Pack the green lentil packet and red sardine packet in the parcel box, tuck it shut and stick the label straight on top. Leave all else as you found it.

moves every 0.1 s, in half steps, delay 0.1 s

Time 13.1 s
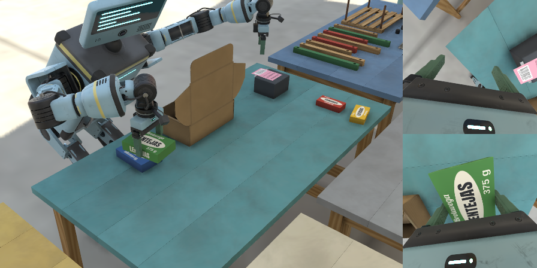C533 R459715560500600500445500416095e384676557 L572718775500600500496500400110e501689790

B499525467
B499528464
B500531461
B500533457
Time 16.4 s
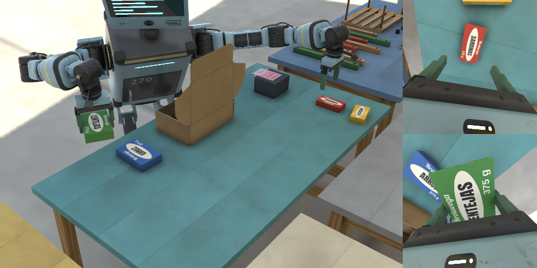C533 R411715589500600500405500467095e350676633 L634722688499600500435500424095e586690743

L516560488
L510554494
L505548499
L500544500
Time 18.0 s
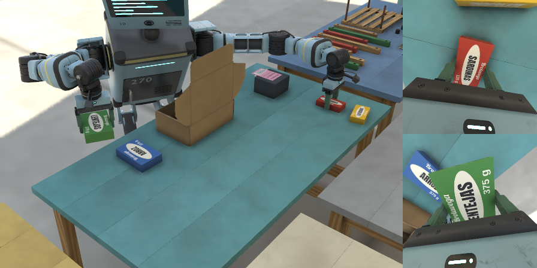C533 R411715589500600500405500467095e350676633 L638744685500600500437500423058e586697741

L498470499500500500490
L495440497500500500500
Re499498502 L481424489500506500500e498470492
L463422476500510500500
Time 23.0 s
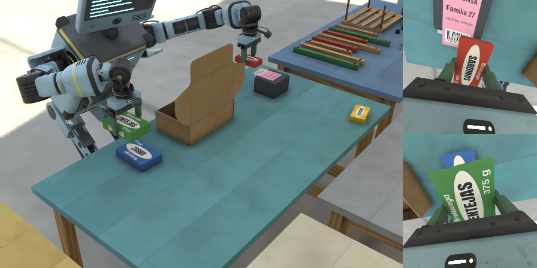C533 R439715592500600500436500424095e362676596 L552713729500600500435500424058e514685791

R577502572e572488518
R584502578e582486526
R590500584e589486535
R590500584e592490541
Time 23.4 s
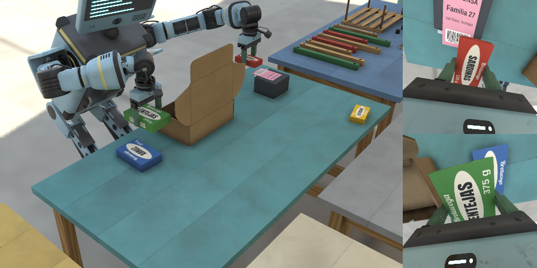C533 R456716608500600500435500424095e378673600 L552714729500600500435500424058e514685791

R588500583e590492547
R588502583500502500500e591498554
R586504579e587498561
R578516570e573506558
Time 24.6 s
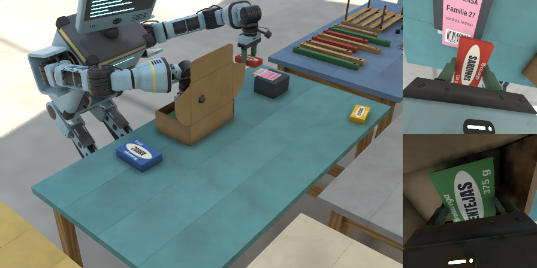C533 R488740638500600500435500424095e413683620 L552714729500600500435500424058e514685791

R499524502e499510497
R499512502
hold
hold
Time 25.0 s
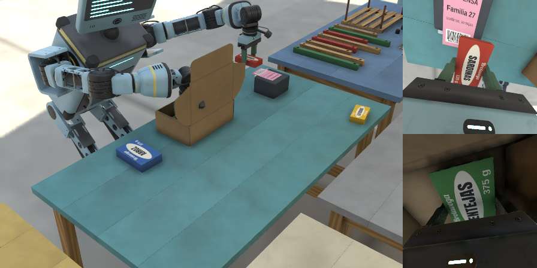C533 R488745638500600500435500424095e413686620 L552713729500600500435500424058e514685791

hold
R500502500500500500511
hold
hold
R498500499
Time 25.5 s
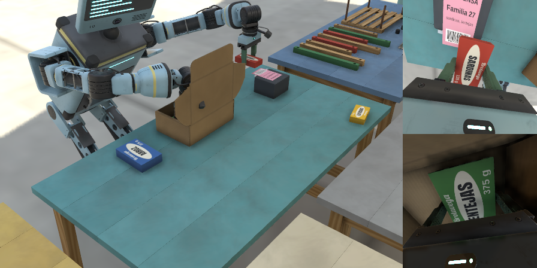C533 R488745638500600500435500424106e413686620 L552713729500600500435500424058e514685791

R498484499 L498498499
R500456500 L498498496
R500428500 L488500484
R497406501 L477500468
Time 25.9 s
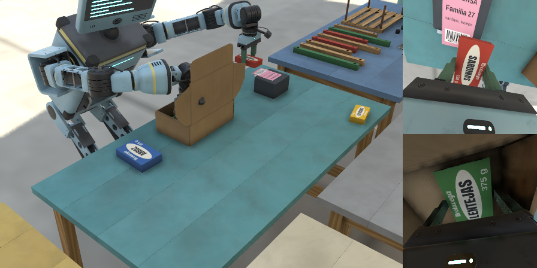C533 R488739638500600500435500424106e413684620 L552713729500600500436500424058e514685790

R491400492500492496500e485448503 L460500445
R480404482501482491500e466448487 L447502424
R466416467501470487500 L435502408
R453430453501456478500 L429502402
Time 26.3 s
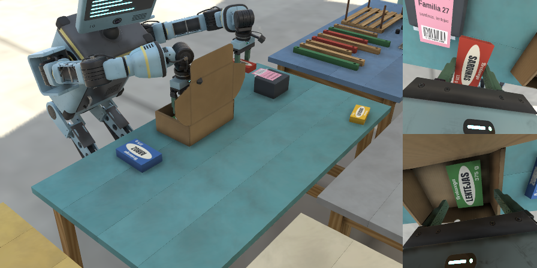C533 R484716634506600501446504416106e406672617 L541714712501600500435500424058e515684780

R442442444502446473500 L429504402e500486428
R436446438503442471500 L429504399
R435450440503440471500e403512444 L429502402
R437450441503438471500e404516454 L429502402
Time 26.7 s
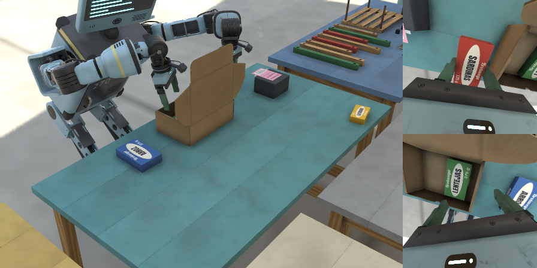C533 R473705623523597508481512403106e390672606 L527715693500600500435500424058e515682768

R445454439503438471500e419522465 L431502403500502500500
R458464437504440470500 L431504403
R478478434504440470500 L437512409
R498490432501440470500 L445524423
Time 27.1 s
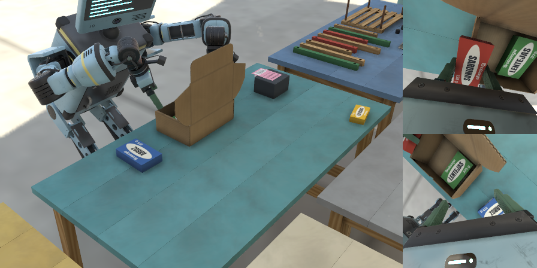C533 R462696609537590524530513405106e372677597 L513716671500600501435501424058e511680748

R519498435500442472500 L461540443
R540504442501448475500 L476558465e493522473
R552508454502458480500 L488570484e502528489
R555510465500468484500 L496570495e507532504
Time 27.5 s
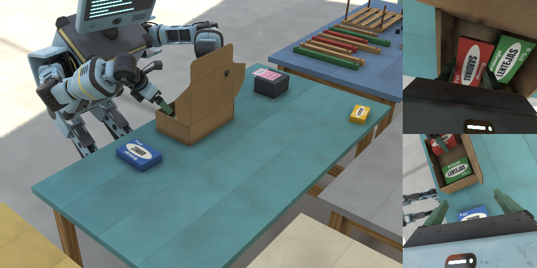C533 R469696594540581543569504428106e383683599 L505728660500600501435501424058e508685735

R546506480500480488500 L500564500
R526502492499490495500 L499556502
L499546502
L498532499
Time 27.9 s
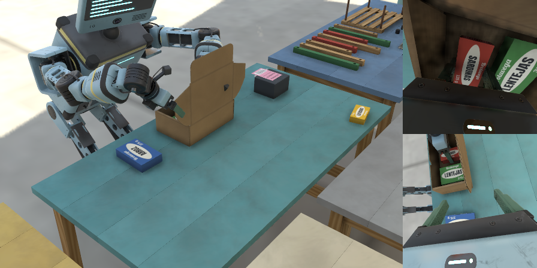C533 R475697591540579547576500435106e392682604 L505740660500600501435501424058e509690736

L500520500
L500510500
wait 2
L500500500
hold
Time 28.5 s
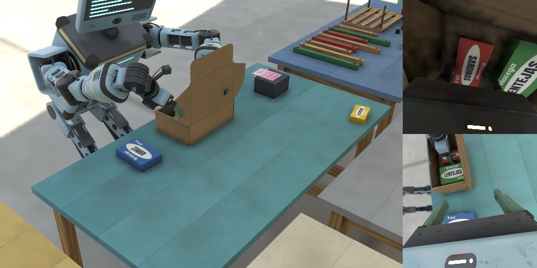C533 R475697591540579547576500435106e392681604 L505743660500600501435501424058e509693736

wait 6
L500500500500500500515
hold
hold
hold
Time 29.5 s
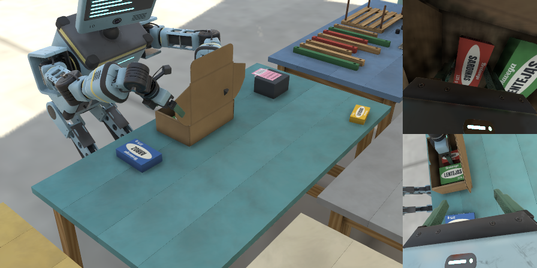C533 R475697591540579547576500435106e392681604 L505743660500600501435501424072e509693736

L500498500
L500476500
L500450500
L500424500
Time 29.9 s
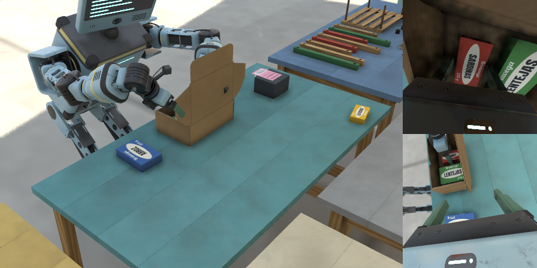C533 R475697591540579547576500435106e392681604 L505738660500600500435500424073e509691736

L503406502498504499500
L509402512497512501500e497450510
L518408524496520500500e501454522
L530420540493536500500e512470544
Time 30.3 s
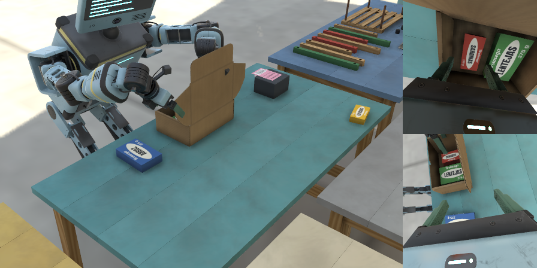C533 R475697591540579547576500435106e392681604 L506720662500600499430499428073e508683736

L539436552490548501500e520482562
L548444562488558500500
L549446567487562499500
L549452567487564499500
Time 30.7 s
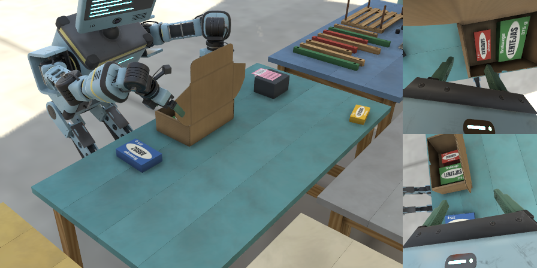C533 R475697591540579547576500435106e392681604 L515706674499600490409495460073e511678749

L552452567487566499500
L554464554487564499500
L559478538487564499500e504504533
L562496517488564500500e500502507
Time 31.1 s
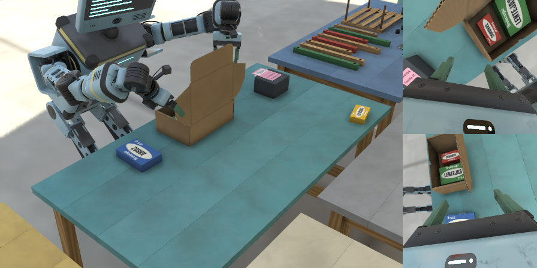C533 R475697591540579547576500435106e392681604 L528697688492598480401494514073e515679764

L566510497488562500500
L566518473487558499500
L560520456489550498500
L547518451492538498500
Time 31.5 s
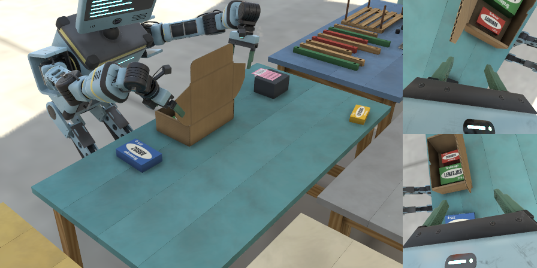C533 R475697591540579547576500435106e392681604 L540699685483596477414497551073e514680758

L535514451495528497500
L522508466497516498500
L507502483
L502500497499500497500
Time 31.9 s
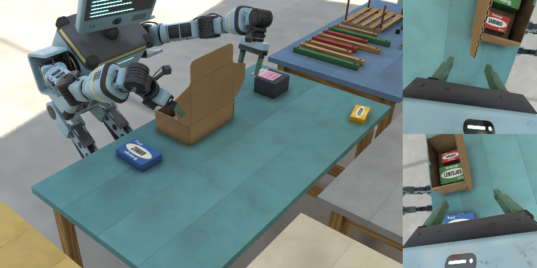C533 R475697591540579547576500435106e392681604 L547701677479595477425499566073e509678741

hold
hold
hold
hold
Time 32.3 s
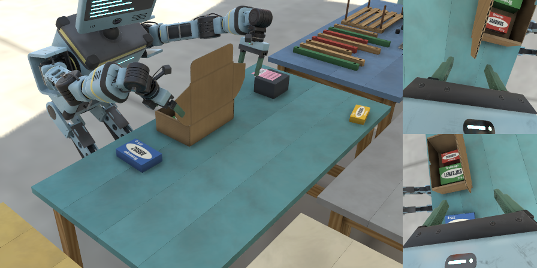C533 R475697591540579547576500435106e392681604 L547701677480595477424500565073e508678741

R509498508500500500460 L493496489500500500460
R518496517500500500460 L482492478500500500460
R520492521500500500460 L476490473500500500460
R519492520500500500460 L476492473500500500472
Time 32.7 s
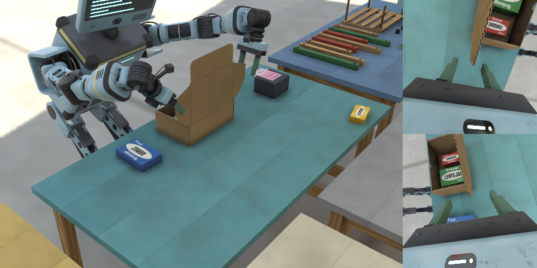C533 R478697594540579547576500435080e394681605 L545700674480595477424500565047e508678739

R520492521500500500460 L476492473
R519494520500500500467 L478492474
R514494515 L482494478
R511494513 L484494484
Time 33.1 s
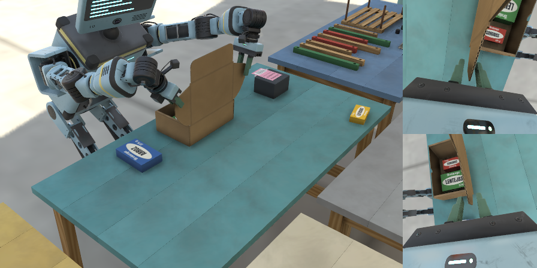C533 R482695598540579547576500435026e397680607 L540699668480595477424500565026e505677735

L492496491
hold
hold
hold
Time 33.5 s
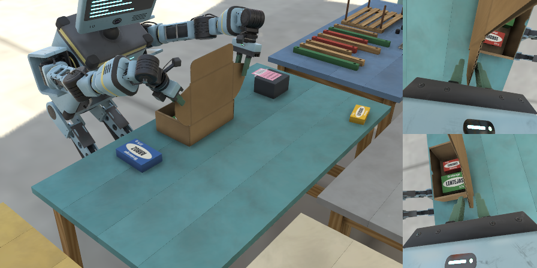C533 R482694599540579547576500435026e398680608 L538698666480595477424500565026e504676733

R500500500500500500474 L500500500500500500474
hold
hold
hold
R500500500500502500500 L499500502500496500500
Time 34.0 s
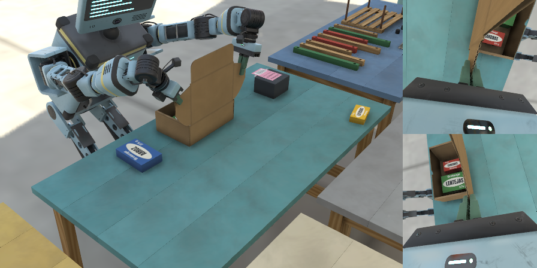C533 R482694599540579547576500435002e398680608 L538698666480595477424500565003e504676733

R496500507500516500500 L495500504500484500500
R491500511500530500500 L490500506500470500500e525508549
R487500518500542500500 L484502507498458499500
R485502522502548501500e428506465 L482502508500452500500
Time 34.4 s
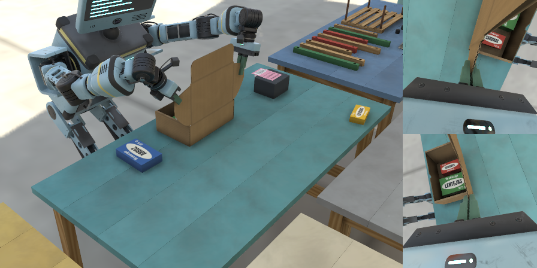C533 R481694601547579539565499424002e387683601 L537698667484595474415500552002e509678742

R486502524502552501500e432494475 L480502507500448500500
R490502526501554503500e446488485 L479502504500446500500
R493502528501556503500 L478502501500444500500
R495502529501556503500 L477502500500444500500
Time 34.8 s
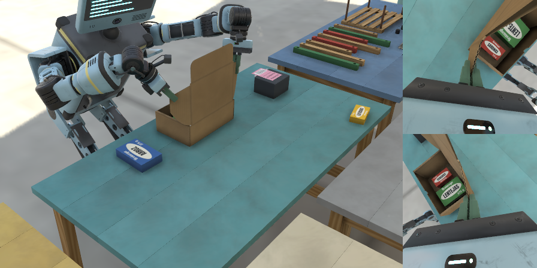C533 R479694605559578521535499406002e376682597 L533698669494595470402501520002e512679750

R497502529501556503500 L476500498500446500500
R500502528501554503500 L478500494500446500500
R505504528501554503500 L477500492500446500500e496486500
R506504526501554503500 L477502492500446500500e494484494
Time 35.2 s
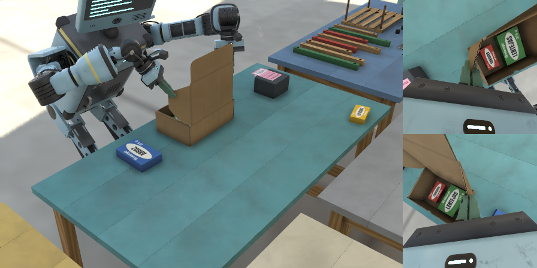C533 R478694611563578495493499400002e373677597 L529698669507595470403500478002e513679754

R507504527500556500500 L477502492498446499500e494486494
R509506528499556497500 L475502491496448495500
R506510529495552493500 L474506492492450493500
R501514531492548486500 L473510494485454489500
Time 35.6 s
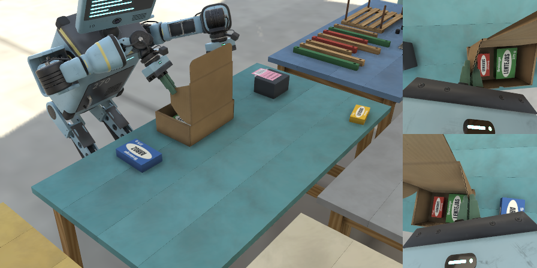C533 R479694618557576470453500412002e380669602 L524698667520594473420500440002e512676753

R491524532485538478500e528482520 L471516502479464481500
R482532531477528471500 L469524510474474473500
R475542527471514467500 L469532517470488469500
R473548524467502465500 L472538521468500463500
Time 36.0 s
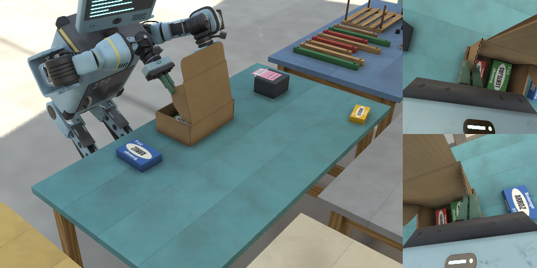C533 R476698625557561445430502429002e385666606 L518701668542585467441498420002e513677757

R474548517467496469500 L476538521474508464500e513526546
R479542513472494477500 L483532518482510471500e508520534
R487526506482496487500 L489522512489508482500
hold
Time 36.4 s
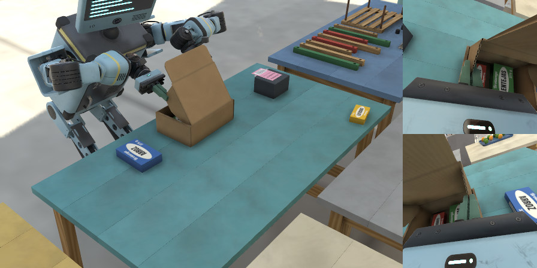C533 R470708631572528436433504426002e388672605 L513709673563559449438498422002e516683768

R501502498
R501502498
L500500500500500500500
hold
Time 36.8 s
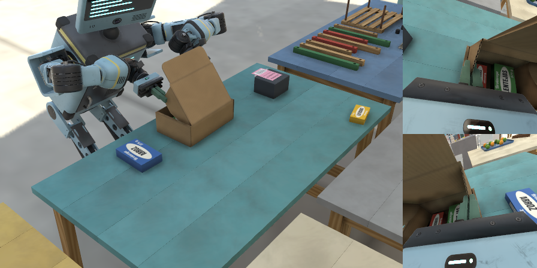C533 R469709631572527436433503426002e388672605 L512710673563558448437499422002e516683768

hold
hold
L500500500500500500500
hold
hold
hold
hold
L500500500500500500516
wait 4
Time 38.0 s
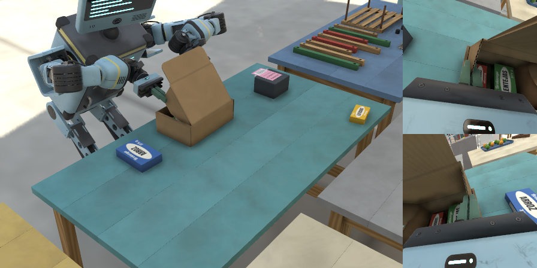C533 R469709631572527436433503426002e388672605 L512710673564557448438498422002e516683768

hold
L499492502504500505500
L489474507511500513500
L480456514517500519500
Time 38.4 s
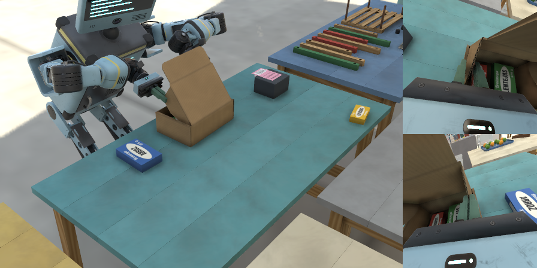C533 R469709631572527436433503426002e388672605 L512709673563559449438498422018e516683768

R501502498499500502500 L476444518522500522500
L484444528522504522500
L503452543518516517500
L526454547516524516500e498488556
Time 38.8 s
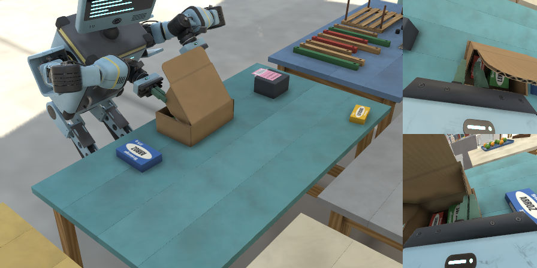C533 R469709631572527436433503426002e388672605 L507698678552574458437500423018e514676767

L546450533516524516500
L547440506518516517500
L538432478523504520500
L514430455524496518500
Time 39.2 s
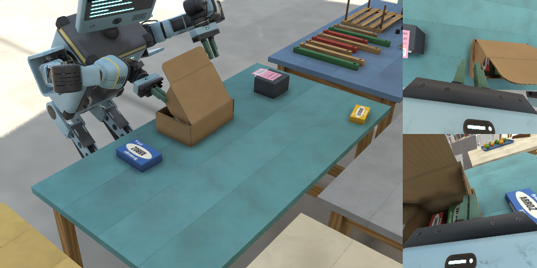C533 R469709631572527436433503426002e388672605 L515687685534585460425500434018e513673774

L481442436516494512500
L454458423510492506500e455450401
L434474414505494503500e451460405
L424488411502496501500e451472409
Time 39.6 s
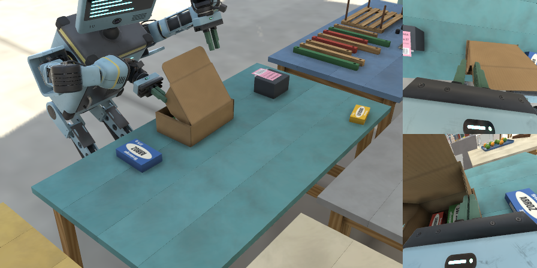C533 R469709631572527436433503426002e388672605 L512674672525593473427500432018e506662753

L422500411e449482416
L423506421e451488424
L429516443e464496447
L437524469
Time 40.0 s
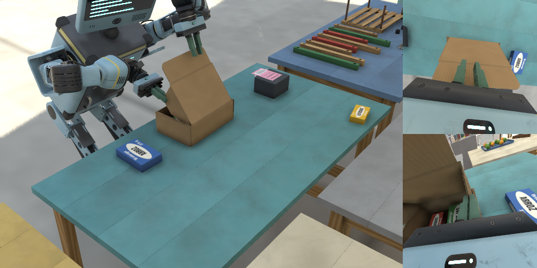C533 R469709631572527436433503426002e388672605 L496673653525594475428500430018e495657734

L450534494
L460546509
L472554509
L477560503
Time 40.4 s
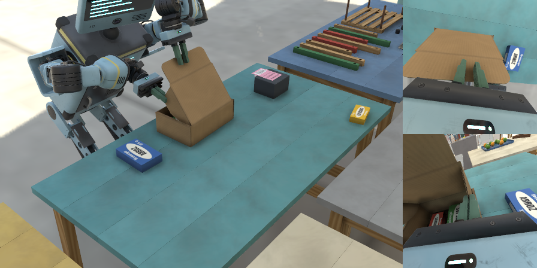C533 R469709631572527436433503426002e388673605 L483681650525593474428500430018e495660731

L480564498
L484562496e511522497
L490546494
hold
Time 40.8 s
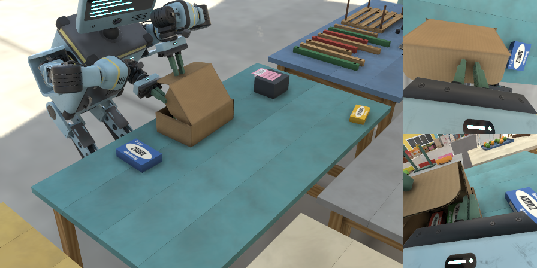C533 R469710631572528436433503426002e388673605 L480691650526593474428500430019e497664730

L502502497
L507492495
hold
L504498498
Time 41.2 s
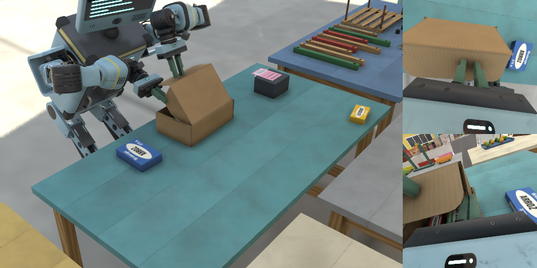C533 R469709630572529437433503426002e388672605 L480692649526593475428501430018e497663730

hold
hold
hold
R499496502497500498516
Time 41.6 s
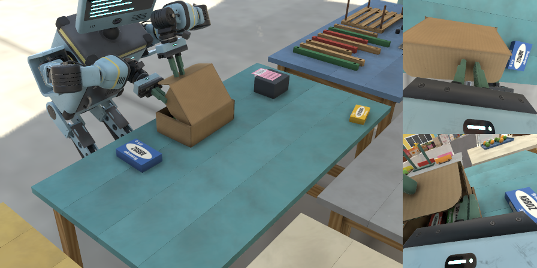C533 R470709630572529436433503426002e388672605 L480691649525593475428500430019e497663730

hold
hold
hold
R497500501499500502500
